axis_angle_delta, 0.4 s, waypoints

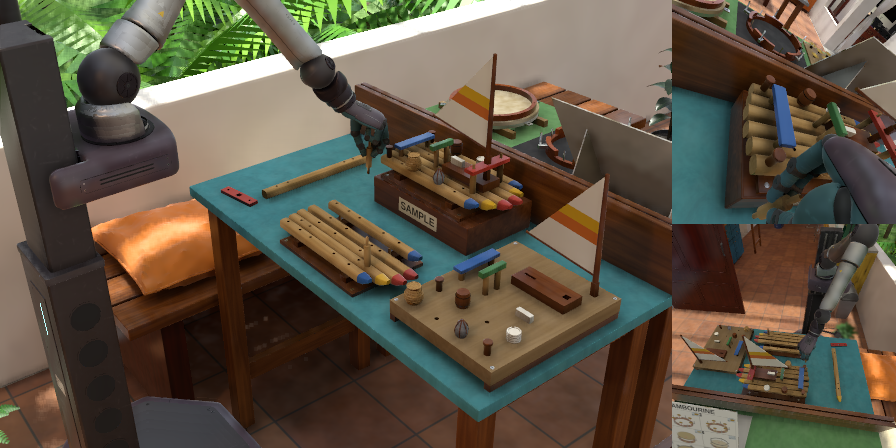R 619 -81 146, 0 0 -100, 86 -50 0, 4, tips 15 36 125, 24 53 125, 7 57 126, -10 43 56, -22 42 51. Base. Camera -476 -1471 986, 50 70 -50, 80 -59 -3

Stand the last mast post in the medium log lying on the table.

position: 7.7 15.0 -0.7; rotation: 0.87 -0.02 0.48 0.2; gripper: 0.0; thumb: 0.0 1.7 -0.6; index: -0.2 -0.8 -0.3; middle: -0.1 -1.0 -0.5; ring: 0.0 -0.1 0.0; little: 0.0 0.0 0.0
base: 0.0 0.0 0.0
